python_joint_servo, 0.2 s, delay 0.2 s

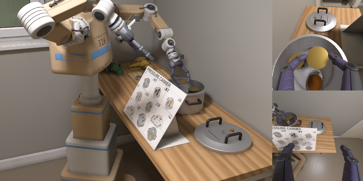R joints 18 108 24 141 -64 19 -142, 345 -339 465, 62 26 -74, 47 -88 9, 126, tips 0 -74 146, 0 74 147. L joints 92 33 -122 91 -19 -6 -172, 520 134 174, 42 -48 -77, -75 -66 0, 59, tips 0 38 146, 0 -37 147. Torso joints 646. Base. Camera 478 -1451 801, -13 91 -40, 99 15 1
right.servo_j([0.318, 1.886, 0.420, 2.455, -1.119, 0.330, -2.483])
right.gripper.move(0.126)
right.move_thumb(0.000, -0.074, 0.146)
right.move_index(0.000, 0.074, 0.147)
left.servo_j([1.600, 0.568, -2.127, 1.595, -0.337, -0.105, -3.007])
left.gripper.move(0.059)
left.move_thumb(0.000, 0.038, 0.146)
left.move_index(0.000, -0.037, 0.147)
torso.move(0.646)
base.move(0.000, 0.000, 0.000)

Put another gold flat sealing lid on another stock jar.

right.servo_j([0.321, 1.895, 0.427, 2.447, -1.117, 0.344, -2.481])
left.servo_j([1.638, 0.436, -2.319, 1.485, -0.159, 0.026, -3.004])
left.gripper.move(0.044)
left.move_thumb(0.000, 0.035, 0.146)
left.move_index(0.000, -0.032, 0.146)
torso.move(0.643)
